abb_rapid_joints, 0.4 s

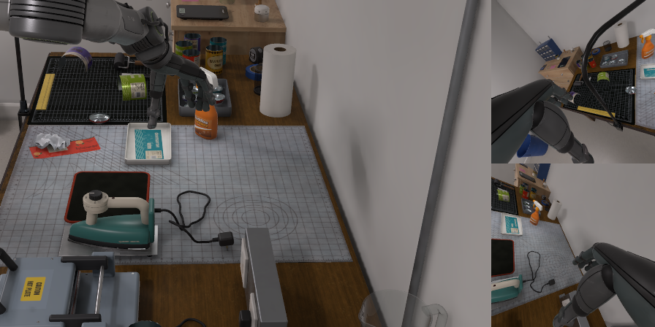R joints -20 103 122 62 -34 47, 484 -553 1195, 2 2 -100, 100 1 2, 112, tips 18 -9 148, 25 120 150, 5 121 149, -15 122 145, -33 121 124. L joints 34 52 98 48 -92 16, 689 496 1235, 0 0 -100, -100 0 0, 114, tips 18 13 147, 25 -124 148, 5 -124 149, -15 -125 145, -33 -123 122. Torso joints 936. Camera -563 -1575 1892, 69 54 -49, 64 -77 5
T_ROB_R: MoveAbsJ [-20.4,102.6,121.6,62.3,-34.1,46.7], vmax, fine, tool0;
T_ROB_R: g_MoveTo 112.2;
T_ROB_R: Set_thumb [17.9,-9.3,147.9];
T_ROB_R: Set_index [25.0,120.1,149.6];
T_ROB_R: Set_middle [4.7,121.3,149.1];
T_ROB_R: Set_ring [-14.9,121.5,144.7];
T_ROB_R: Set_little [-33.4,120.6,123.7];
T_ROB_L: MoveAbsJ [34.4,51.9,98.2,48.3,-91.6,15.7], vmax, fine, tool0;
T_ROB_L: g_MoveTo 114.2;
T_ROB_L: Set_thumb [17.9,12.6,147.0];
T_ROB_L: Set_index [25.1,-124.1,148.4];
T_ROB_L: Set_middle [4.8,-124.5,149.1];
T_ROB_L: Set_ring [-14.9,-125.3,144.6];
T_ROB_L: Set_little [-33.4,-122.9,122.4];
Set_torso [936.3];

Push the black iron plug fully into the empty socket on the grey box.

T_ROB_R: MoveAbsJ [-15.4,82.3,116.9,59.5,-33.3,29.2], vmax, fine, tool0;
T_ROB_R: g_MoveTo 80.6;
T_ROB_R: Set_thumb [18.0,8.0,148.3];
T_ROB_R: Set_index [25.0,103.8,149.7];
T_ROB_R: Set_middle [4.8,104.0,149.1];
T_ROB_R: Set_ring [-14.8,104.5,144.7];
T_ROB_R: Set_little [-33.3,108.1,129.5];
T_ROB_L: MoveAbsJ [34.4,51.9,98.1,48.3,-91.6,15.7], vmax, fine, tool0;
